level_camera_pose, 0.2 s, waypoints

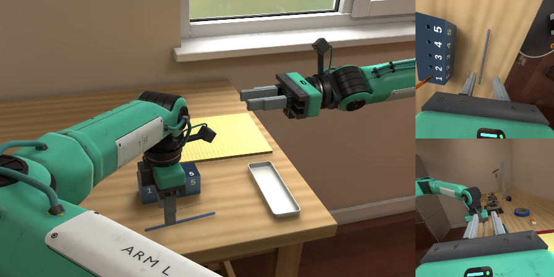R 82 345 699, -97 1 -25, -25 0 97, 30. L -77 530 599, 0 100 -1, 35 0 -94, 40. Camera 582, 0 52 85, 100 -1 0
R521586425403501475475500597030 L481633400500600499535500406040

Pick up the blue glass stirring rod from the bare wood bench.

R529581424403500475475500597030 L481634402499600499535500406040
